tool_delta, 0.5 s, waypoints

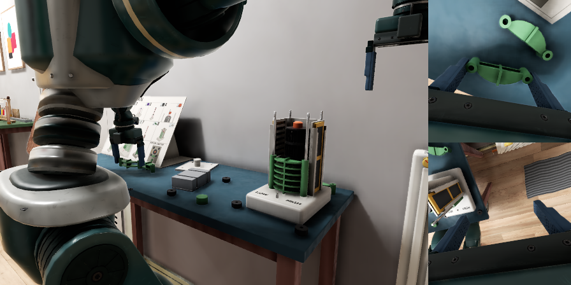R 358 -16 520, 0 100 0, 75 0 -66, 108. L -305 240 948, 4 99 9, 92 0 -40, 99. Base. Camera 285, 0 18 98, 100 0 0

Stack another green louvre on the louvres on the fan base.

R500500500 L534660399499500509497 B500500500
